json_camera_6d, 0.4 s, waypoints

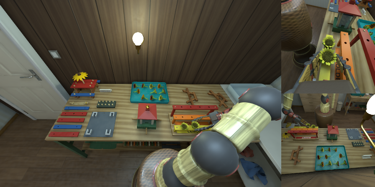R 439 249 834, -66 48 58, -13 -84 53, 56. Base. Camera 927, 0 -67 -74
{"arm": {"position": [0.439, 0.249, 0.834], "rotation": [-0.741, -0.275, -0.613, -0.131, -0.835, 0.534], "gripper": 0.056}, "base": [0.000, 0.000, 0.000]}

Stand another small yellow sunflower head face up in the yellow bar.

{"arm": {"position": [0.439, 0.256, 0.842], "rotation": [-0.741, -0.275, -0.613, -0.131, -0.835, 0.534], "gripper": 0.052}, "base": [0.000, 0.000, 0.000]}
